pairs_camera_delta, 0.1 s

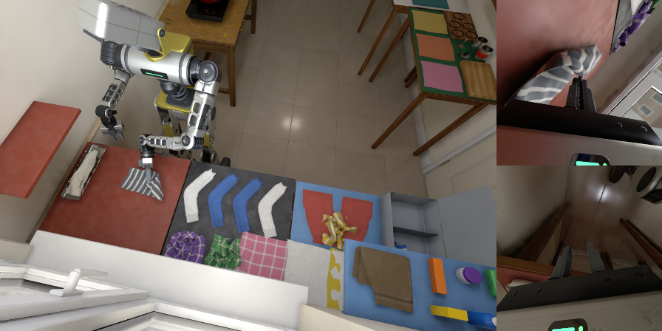R -761 -156 1415, -6 59 81, 95 -21 22, 29. L -508 80 1230, 2 100 7, 35 6 -93, 3. Base. Camera 1980, 2 -44 -90

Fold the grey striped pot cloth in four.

R: position x=-3 y=+0 z=+3 rotation rx=+0.4 ry=+0.5 rz=+0.5 | L: position x=-9 y=-1 z=-1 rotation rx=+0.3 ry=+8.8 rz=+0.7 grip=-3 | base forward=+0 left=+0 turn_left=+0.0
